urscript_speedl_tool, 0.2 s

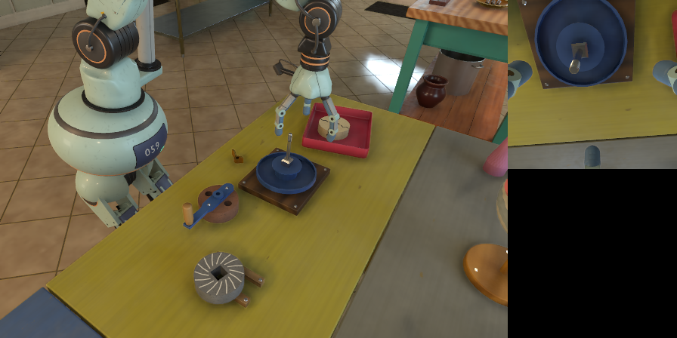R 135 456 720, 0 100 1, 93 0 36, 120, tips 0 -68 147, 59 34 147, -59 34 147. Base. Camera 638, 2 64 77, 100 -3 0

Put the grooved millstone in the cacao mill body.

speedl(in_tool([-0.150, -0.183, 0.001, 0.02, 0.05, 0.06]), a=5)
rq_move(39)
set_thumb([0.000, 0.000, 0.000])
set_index([0.000, 0.000, 0.000])
set_middle([0.000, 0.000, 0.000])
set_base([0.000, 0.000, 0.00])
